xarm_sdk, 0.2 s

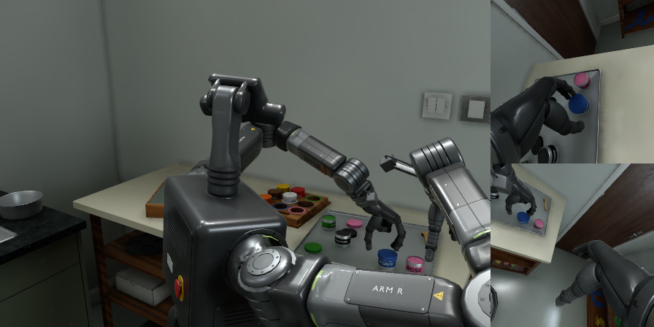R 416 -187 231, 0 0 -100, 94 34 0, 96, tips 15 -12 123, 21 106 124, 4 106 125, -13 107 122, -28 104 102. L 506 103 74, -5 2 -100, -97 24 5, 58, tips 15 -10 125, 24 -83 125, 6 -83 125, -10 -40 65, -22 -40 59. Base. Camera -221 -781 646, 34 89 -29, 93 -36 -1
right.set_servo_cartesian([416.4, -187.3, 230.9, 179.9, -0.1, 110.0])
right.set_gripper_position(850)
right.move_thumb(14.9, -12.1, 123.1)
right.move_index(21.1, 105.7, 124.2)
right.move_middle(3.9, 106.3, 125.3)
right.move_ring(-12.5, 106.7, 121.6)
right.move_little(-28.1, 104.4, 102.2)
left.set_servo_cartesian([506.5, 102.5, 73.9, 177.1, 0.2, -104.0])
left.set_gripper_position(514)
left.move_thumb(14.7, -10.1, 124.6)
left.move_index(23.8, -83.2, 125.3)
left.move_middle(5.8, -83.1, 125.3)
left.move_ring(-9.6, -39.8, 65.3)
left.move_little(-21.5, -39.6, 59.0)
base.move(0.0, 0.0, 0.0)

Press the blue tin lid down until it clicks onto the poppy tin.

right.set_servo_cartesian([416.2, -187.3, 230.7, 180.0, -0.1, 110.0])
left.set_servo_cartesian([488.2, 106.8, 78.7, 172.9, 0.3, -104.0])
left.set_gripper_position(520)
left.move_thumb(14.8, -9.8, 124.7)
left.move_index(23.8, -83.4, 125.3)
left.move_middle(5.8, -83.3, 125.4)
left.move_ring(-9.7, -39.8, 65.5)
left.move_little(-21.4, -39.6, 58.8)
base.move(-0.2, 0.0, 0.0)
